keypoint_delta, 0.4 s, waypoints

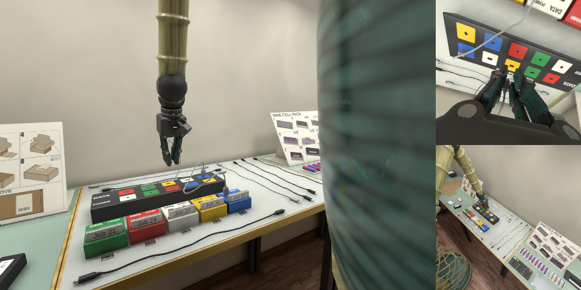R -160 172 665, -12 97 23, -86 1 -51, 15. Base. Camera 1096, 0 20 98, 100 2 0

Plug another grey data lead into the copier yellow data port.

R497549490483498498507497515 B500500500
